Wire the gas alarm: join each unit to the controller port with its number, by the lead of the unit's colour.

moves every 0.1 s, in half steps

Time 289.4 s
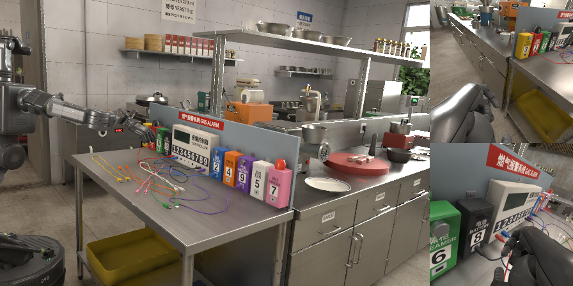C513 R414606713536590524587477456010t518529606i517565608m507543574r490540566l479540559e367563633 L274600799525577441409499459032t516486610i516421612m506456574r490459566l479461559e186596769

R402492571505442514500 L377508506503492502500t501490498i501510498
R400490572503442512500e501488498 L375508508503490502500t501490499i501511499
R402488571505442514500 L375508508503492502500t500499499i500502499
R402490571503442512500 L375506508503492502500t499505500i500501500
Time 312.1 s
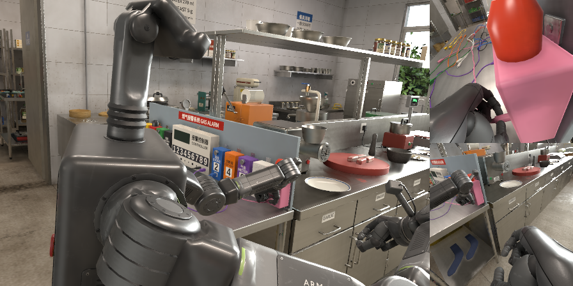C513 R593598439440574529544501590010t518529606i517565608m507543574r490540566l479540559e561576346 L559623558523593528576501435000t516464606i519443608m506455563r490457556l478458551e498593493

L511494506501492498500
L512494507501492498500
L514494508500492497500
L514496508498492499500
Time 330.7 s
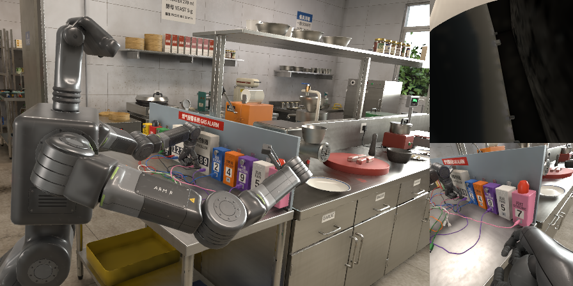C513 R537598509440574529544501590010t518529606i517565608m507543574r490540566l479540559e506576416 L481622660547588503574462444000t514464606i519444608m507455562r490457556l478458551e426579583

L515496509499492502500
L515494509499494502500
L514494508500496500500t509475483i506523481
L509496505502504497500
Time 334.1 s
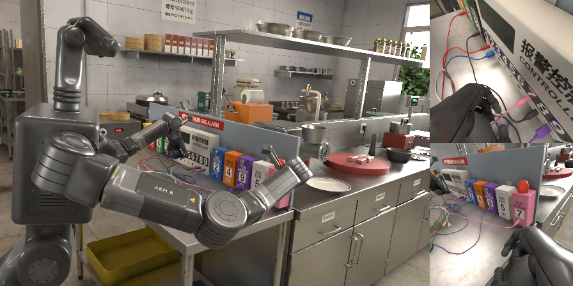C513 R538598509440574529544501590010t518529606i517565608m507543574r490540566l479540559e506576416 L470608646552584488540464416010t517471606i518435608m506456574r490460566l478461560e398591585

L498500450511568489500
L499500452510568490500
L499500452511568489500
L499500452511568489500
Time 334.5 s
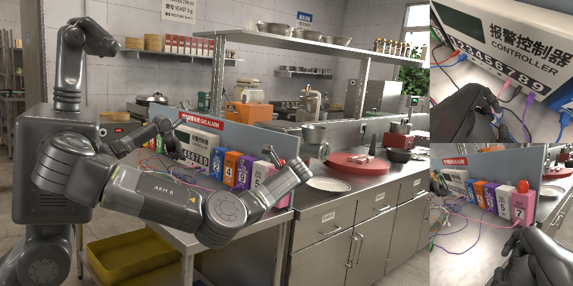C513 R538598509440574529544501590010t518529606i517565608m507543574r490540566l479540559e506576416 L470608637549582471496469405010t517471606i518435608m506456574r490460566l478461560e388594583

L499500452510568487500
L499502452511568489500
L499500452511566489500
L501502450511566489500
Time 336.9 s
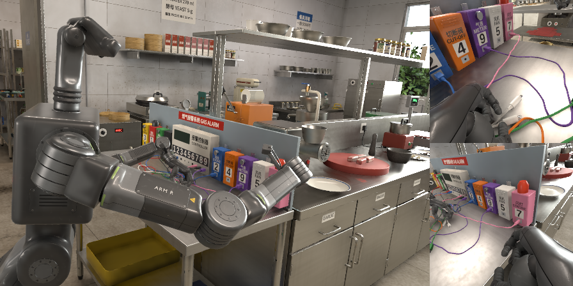C513 R538598509440574529544501590010t518529606i517565608m507543574r490540566l479540559e506576416 L470628598502587450400500497005t518468606i518438607m507457574r490460565l479461559e386603576

L499532489500500500500
L499516484
L499508479
hold
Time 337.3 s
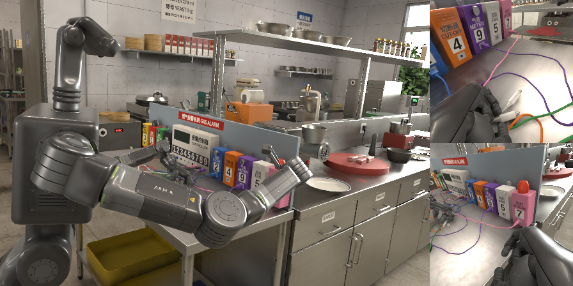C513 R538598509440574529544501590010t518529606i517565608m507543574r490540566l479540559e506576416 L470631596502587450400500496007t518468605i518437607m507456574r490460566l479461560e386605575

Lt500502502
Li500499501
Lt499503502
hold
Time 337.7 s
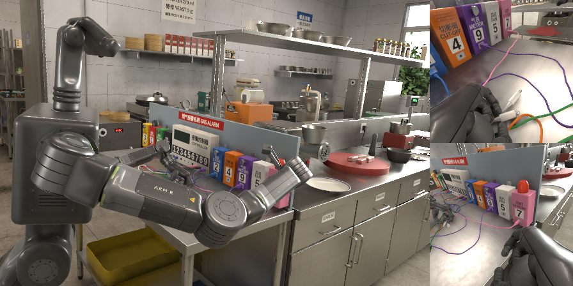C513 R538598509440574529544501590010t518529606i517565608m507543574r490540566l479540559e506576416 L470632596502587450400500496007t518468605i518437607m507456574r490460566l479461560e385605574

Lt499503503
L501506488t499498502i500504501
L502506481t500497502
L504506478t500497501i500505500
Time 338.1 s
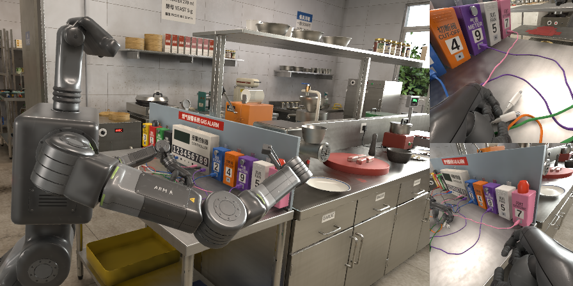C513 R538598509440574529544501590010t518529606i517565608m507543574r490540566l479540559e506576416 L470631595502587450400500496004t518467605i518440608m507456574r490460566l479461560e385606574

Lt500497501i501505500
L501506488t499503501i500502500
Lt500495498i501507497m500500499r500500499l500500499
L498508493t501487494i503513492m500500497r500500497l501500497
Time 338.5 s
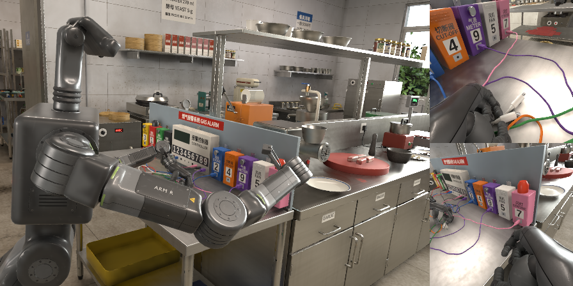C513 R538598509440574529544501590010t518529606i517565608m507543574r490540566l479540559e506576416 L471632593502587450400500496001t518466605i518443608m507456573r490460565l478461559e385606574

Lt502481491i504518488
L498496493t502481490m500500497r500500497l501499497
L499474494m500500497r500500497
L498450499499494502500i504519488m500500497l500500498
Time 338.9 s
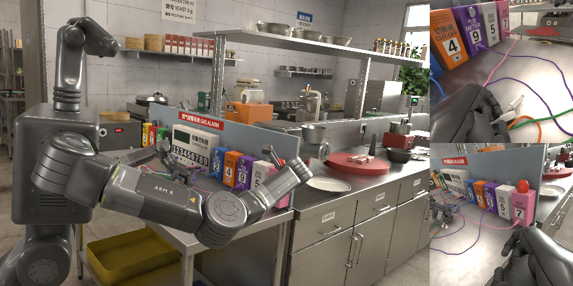C513 R538598509440574529544501590010t518529606i517565608m507543574r490540566l479540559e506576416 L471629593501586450400499497000t518465606i518443608m507456569r490460561l479460555e385606574

L495426509496482502500t502481489m500500497r500500497l500500498
L490430520495468504500i504519487m500500497l500500498
L483448532491454505500
L480472543490446507500m500500497r500499498l500499498
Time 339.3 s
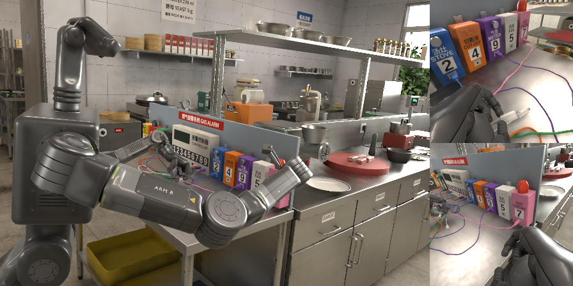C513 R538598509440574529544501590010t518529606i517565608m507543574r490540566l479540559e506576416 L469619596509585448402497479000t517465606i519443609m507456566r490460559l479460553e382603576

L479486547490444507500
L481494548490444507500
L480498545490444507500m500499498r500499499l500499499e482512484
L480498545490442507500
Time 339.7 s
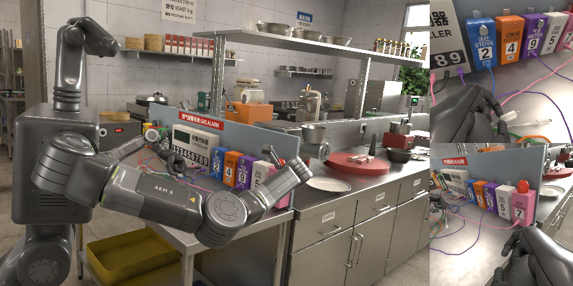C513 R538598509440574529544501590010t518529606i517565608m507543574r490540566l479540559e506576416 L466617606524582448417490445000t517465606i519443609m507456564r490459557l478459552e377604574

L481498544490442507500
L480498545491442508500r499499499
L480500543491444508500
L480500543488444509500
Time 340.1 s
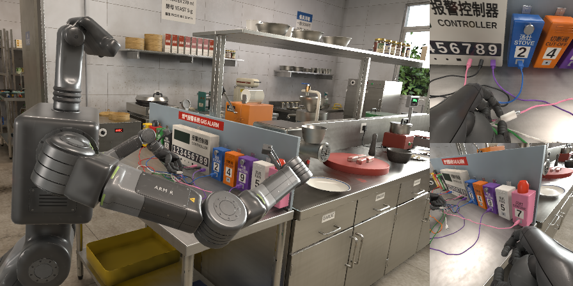C513 R538598509440574529544501590010t518529606i517565608m507543574r490540566l479540559e506576416 L463617615539580455444482419001t517465606i519443609m507455562r490458556l478458551e374606571

L481500541488444509500
L483498542490442507500
L483496542491442508500
L483498542490444507500
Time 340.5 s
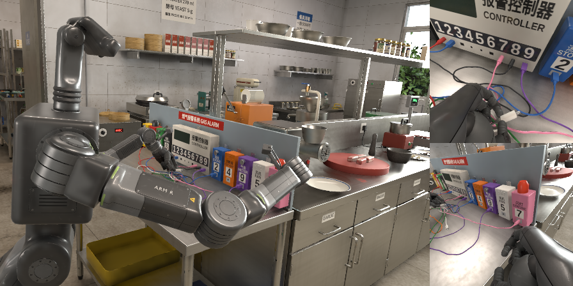C513 R538598509440574529544501590010t518529606i517565608m507543574r490540566l479540559e506576416 L460618625551579467483472406001t517465606i519443609m507455562r490458556l478458551e375606571

L483496542490444507500
L483498542490444507500t502480487i504520486r500499500
L484498541490442510500
L484498541490442510500
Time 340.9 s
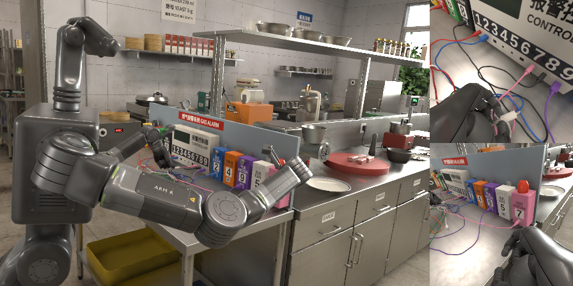C513 R538598509440574529544501590010t518529606i517565608m507543574r490540566l479540559e506576416 L458618633557580480515466407001t517465606i519443609m507455562r490457556l478458551e379606573

L484498541491444508500
L484498541490444507500
L484496541490444507500
L486496535491450508500
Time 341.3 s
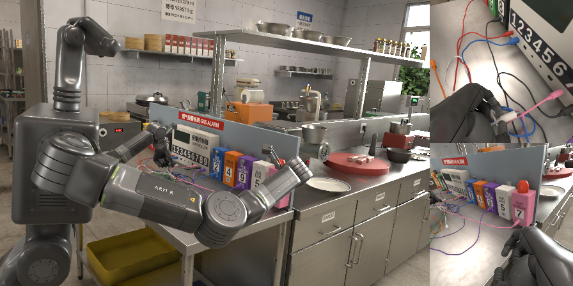C513 R538598509440574529544501590010t518529606i517565608m507543574r490540566l479540559e506576416 L455618642557582497552461424000t517465606i519443609m507455562r490457556l478458551e386604576

L489496527494462505500
L493496515496476505500
L495496506499488502500
hold
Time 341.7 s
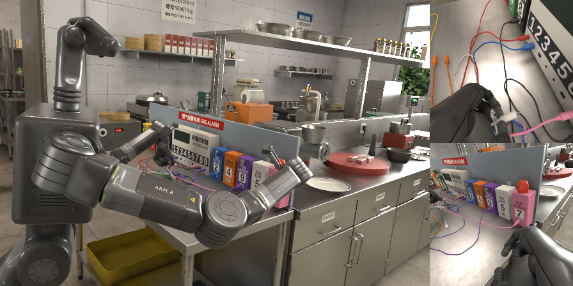C513 R538598509440574529544501590010t518529606i517565608m507543574r490540566l479540559e506576416 L453618646555584504564461434000t517465606i519443609m507455562r490457556l478458551e391602578

hold
L500498497
hold
hold
L500498497
hold
L500498497
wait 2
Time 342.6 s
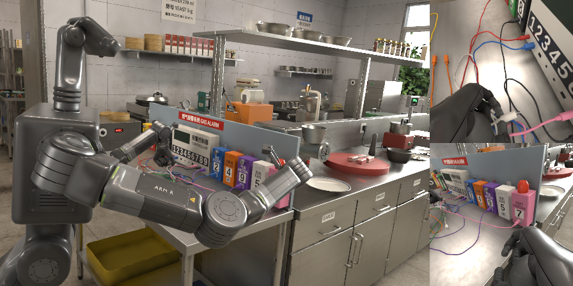C513 R538598509440574529544501590010t518529606i517565608m507543574r490540566l479540559e506576416 L453618646555584504564461434000t517465606i519443609m507455562r490457556l478458551e391602578

B499504498
B495514493
B490529485
B485541479
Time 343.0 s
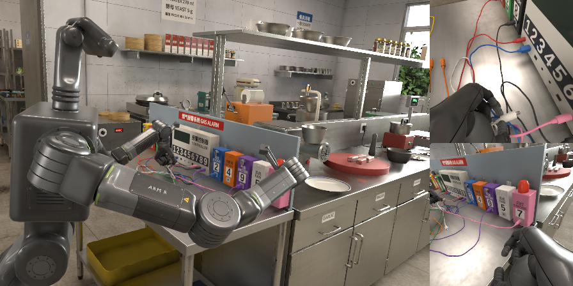C513 R536598510440574531546500589010t518529606i517565608m507543574r490540566l479540559e502576418 L455618648555584503563461433000t517465606i519443609m507455562r490457556l478458551e390602582

B484546476
B484544478
B488535482
B493520490
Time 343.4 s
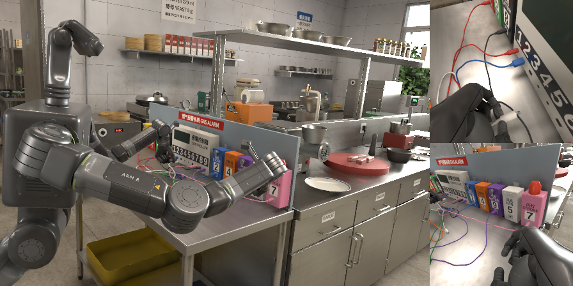C513 R525597519443575534552501586010t518529606i517565608m507543574r490540566l479540559e487576427 L453619662555583498558460429000t517465606i519443609m507455562r490457556l478458551e386602598

hold
hold
hold
hold
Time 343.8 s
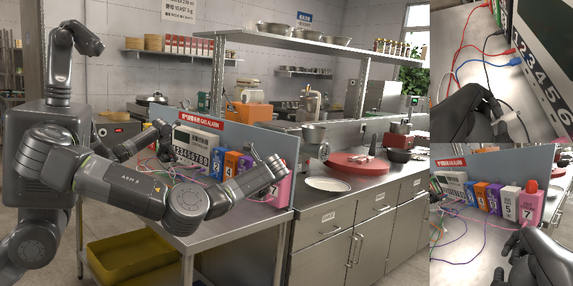C513 R527598516442574535552501585010t518529606i517565608m507543574r490540566l479540559e486576427 L455618661555584499558461428000t517465606i519443609m507455562r490457556l478458551e386602599

hold
hold
hold
L501494496
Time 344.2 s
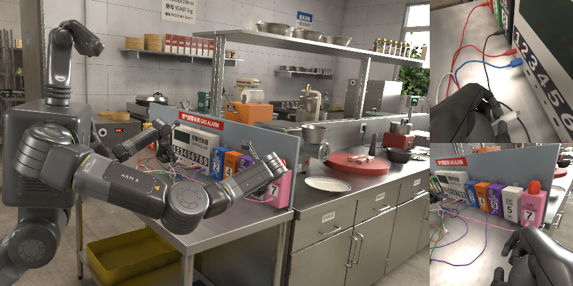C513 R526598518443575534552501586010t518529606i517565608m507543574r490540566l479540559e486576428 L454619662555584499558461429000t517465606i519443609m507455562r490457556l478458551e386602599

hold
hold
hold
L511504511500502500500
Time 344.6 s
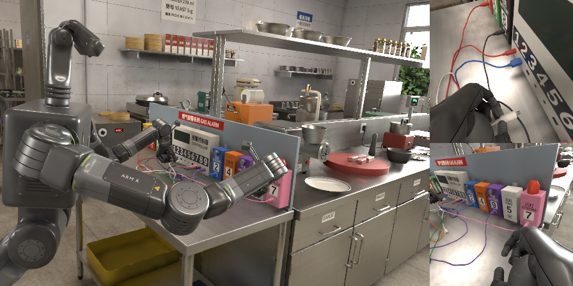C513 R526598518443574534552501585010t518529606i517565608m507543574r490540566l479540559e486576428 L454618662555584499558461429000t517465606i519443609m507455562r490457556l478458551e386602599

L527510524
L538512532499502502500
L538510532499502502500
L532506527
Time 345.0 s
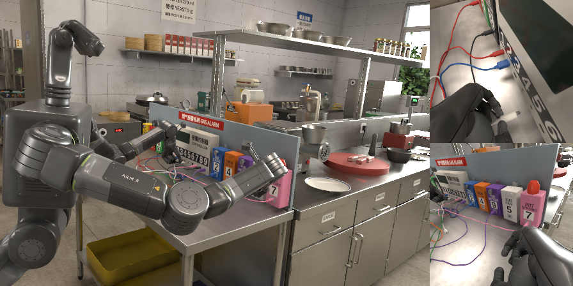C513 R526598518443574534552501585010t518529606i517565608m507543574r490540566l479540559e486576428 L461621667554584497557461428000t517465606i519443609m507455562r490457556l478458551e393599601

L524502521
L514498511
hold
hold
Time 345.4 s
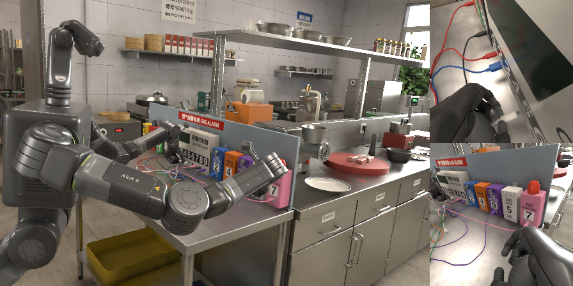C513 R526598518443574534552501586010t518529606i517565608m507543574r490540566l479540559e486576428 L464622670554584497557461428000t517465606i519443609m507455562r490457556l478458551e397596602

hold
L498496499501500498500
L503496500
L504496501
L506496502
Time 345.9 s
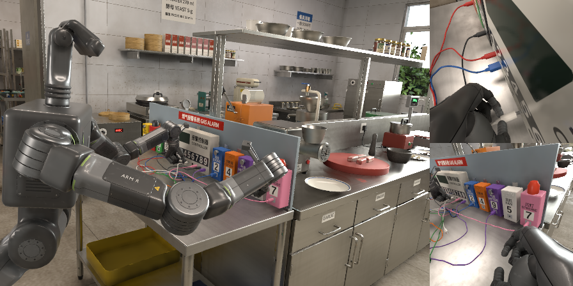C513 R526598518443574534552501585010t518529606i517565608m507543574r490540566l479540559e486576428 L465622670555584497557460428000t517465606i519443609m507455562r490457556l478458551e397596602

L505496504
L505498504500498500500
L503496502
hold
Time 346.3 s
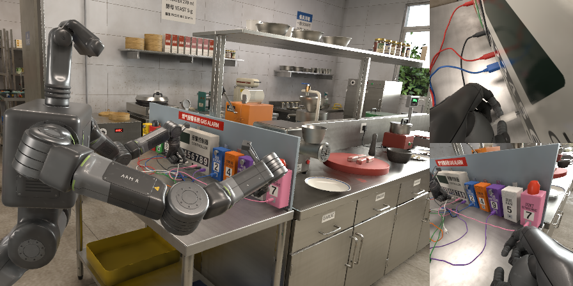C513 R526598518443574534552501586010t518529606i517565608m507543574r490540566l479540559e486576428 L465622671555584498558460428000t517465606i519443609m507455562r490457556l478458551e399596602

L502496501
hold
hold
L502496501t504475483i505524481
L504496501499498502500t505474482i506524480
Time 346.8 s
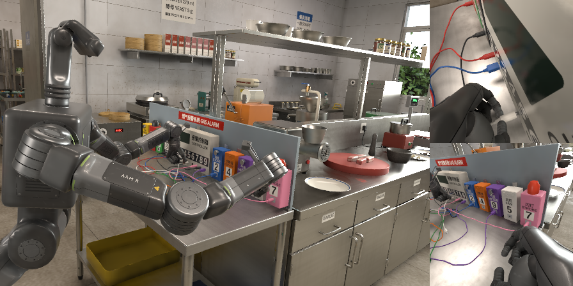C513 R526598518443574534552501586010t518529606i517565608m507543574r490540566l479540559e486576428 L466622671555584498558460428000t517465606i519443609m507455562r490457556l478458551e399596602

L508494503499494502500i506525480
L511494506498492503500
L510496507
L508496506
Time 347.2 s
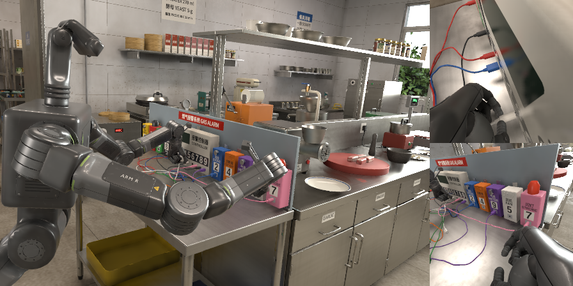C513 R526598518443574534552501586010t518529606i517565608m507543574r490540566l479540559e486576428 L467622671553585498561461431000t516464606i518443609m507455562r490457556l478458551e402594602

L505496506503502500500
L504496505504504498500
L502494504502504497500
hold
